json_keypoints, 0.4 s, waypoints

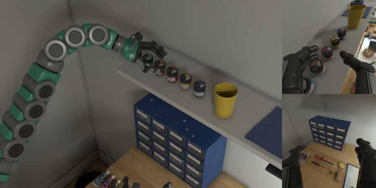R 526 -231 1168, 83 43 -36, 48 -87 6, 126, tips 0 -75 146, 12 74 147, -12 74 147. L 813 -20 1403, 58 -64 -49, -80 -55 -23, 51, tips 0 35 146, 12 -33 147, -12 -33 147. Camera 69 -754 2204, 49 56 -67, 72 -69 -5
{"right": {"points": [427.4, -282.6, 1212.0, 491.1, -167.1, 1163.8, 561.8, -294.7, 1172.6], "thumb": [0.0, -74.9, 145.6], "index": [11.5, 73.6, 146.7], "middle": [-11.5, 73.6, 146.7]}, "left": {"points": [743.2, 57.5, 1462.7, 784.7, -39.3, 1395.2, 841.5, -0.6, 1411.6], "thumb": [0.0, 34.5, 145.8], "index": [11.5, -33.2, 146.9], "middle": [-11.5, -33.2, 146.9]}}

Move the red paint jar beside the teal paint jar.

{"right": {"points": [427.4, -282.7, 1211.9, 491.1, -167.1, 1163.8, 561.7, -294.7, 1172.6]}, "left": {"points": [777.3, 33.8, 1424.1, 819.2, -63.6, 1357.7, 876.1, -24.6, 1374.3], "index": [11.5, -33.5, 146.9], "middle": [-11.5, -33.5, 146.9]}}
